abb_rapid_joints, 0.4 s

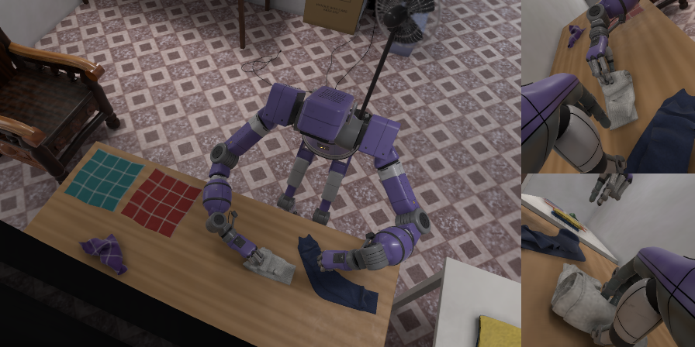R joints 73 36 -49 75 118 -52 -76, 569 -61 830, 13 52 -85, 20 82 53, 27, tips 15 23 125, 24 65 126, 7 66 125, -10 41 66. L joints 81 48 -32 98 90 -89 -37, 512 194 962, 1 0 -100, -26 97 0, 24, tips 15 -19 124, 15 -74 125, 7 -43 74, -10 -40 66. Torso joints 387. Base. Camera 948 116 2184, -47 -21 -86, -43 90 1
T_ROB_R: MoveAbsJ [72.6,35.8,-49.1,74.9,117.7,-52.3,-75.7], vmax, fine, tool0;
T_ROB_R: g_MoveTo 26.9;
T_ROB_R: Set_thumb [15.3,23.4,124.5];
T_ROB_R: Set_index [24.1,64.9,125.9];
T_ROB_R: Set_middle [6.5,65.8,125.3];
T_ROB_R: Set_ring [-10.0,40.7,65.7];
T_ROB_L: MoveAbsJ [81.3,47.6,-32.3,98.3,90.4,-89.4,-37.1], vmax, fine, tool0;
T_ROB_L: g_MoveTo 24.2;
T_ROB_L: Set_thumb [14.9,-19.3,124.2];
T_ROB_L: Set_index [15.0,-73.9,125.4];
T_ROB_L: Set_middle [6.6,-43.1,74.3];
T_ROB_L: Set_ring [-10.0,-40.0,65.8];
Set_torso [387.2];
Set_base [0.0,0.0,0.0];

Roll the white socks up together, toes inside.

T_ROB_R: MoveAbsJ [72.5,35.4,-49.1,74.4,117.6,-52.3,-76.1], vmax, fine, tool0;
T_ROB_R: g_MoveTo 10.4;
T_ROB_R: Set_thumb [15.3,31.4,124.6];
T_ROB_R: Set_index [23.3,53.6,125.6];
T_ROB_R: Set_middle [6.5,57.7,125.4];
T_ROB_R: Set_ring [-10.0,40.4,65.3];
T_ROB_L: g_MoveTo 23.9;
T_ROB_L: Set_thumb [14.7,-19.1,124.0];
T_ROB_L: Set_index [14.9,-73.6,125.4];
T_ROB_L: Set_middle [6.5,-43.2,74.5];
T_ROB_L: Set_ring [-10.0,-40.0,65.9];
Set_base [-0.1,0.2,0.0];
